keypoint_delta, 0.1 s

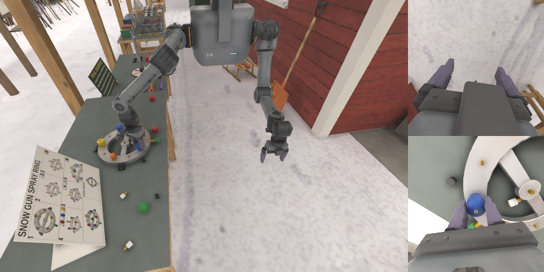R -387 767 747, 0 100 0, -90 0 44, 38. L 332 785 643, 0 100 0, -100 0 -8, 94. Base. Camera 832, -2 69 73, 100 3 0

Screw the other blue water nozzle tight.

R500500499478500483521499517 L500500500 B500500500
